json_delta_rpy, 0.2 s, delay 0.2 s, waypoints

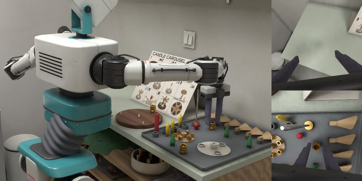R 577 -261 45, 0 0 -100, 96 -27 0, 41. L 371 474 159, 47 17 -87, 34 -94 0, 128. Base. Camera -683 -1168 618, 64 72 -28, 75 -66 2

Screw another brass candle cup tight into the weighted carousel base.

{"right": {"position": {"x": -0.3, "y": 0.2, "z": -14.2}}, "left": {"rotation": {"roll": -0.5, "pitch": 0.1, "yaw": 0.1}}, "base": {"forward": -0.1, "left": 0.0, "turn_left": 0.0}}
